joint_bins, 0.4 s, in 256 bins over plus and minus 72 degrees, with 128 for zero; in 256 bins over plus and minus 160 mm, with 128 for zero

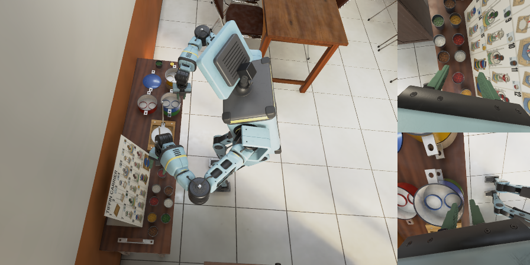R joints 110 49 -100 124 80 -80 -22, 398 -197 119, 0 0 -100, -99 -14 0, 28. L joints 118 53 -100 113 71 -98 -51, 488 329 186, 13 38 -92, 94 -35 -1, 67. Torso joints 431. Base. Camera 383 841 1586, -7 -47 -88, -99 -4 10

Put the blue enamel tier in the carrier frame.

128 128 128 128 128 128 128 64 126 139 122 138 107 139 104 155 128 128 128 128
